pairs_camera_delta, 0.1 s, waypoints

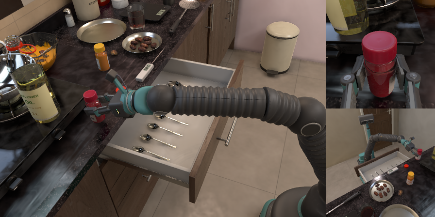R -207 -9 862, -87 6 49, 33 -67 67, 41. Camera 778, -7 -73 -68

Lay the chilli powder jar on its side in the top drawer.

position x=+37 y=-9 z=-16 rotation rx=-3.9 ry=+7.7 rz=-6.7 grip=-10
